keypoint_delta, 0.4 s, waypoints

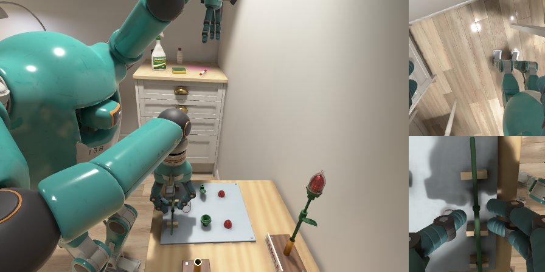R -53 442 406, -1 100 0, -100 -1 -8, 21, tips 0 -20 145, 12 19 146, -12 19 146. L 27 70 852, 0 100 0, -27 0 -96, 126, tips 0 75 145, 12 -74 147, -12 -74 147. Base. Camera 477, 3 49 87, 100 -7 0

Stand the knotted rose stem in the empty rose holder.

R499510501502500498502500498t500500499i500501501m500501501 L500499501 B500500500
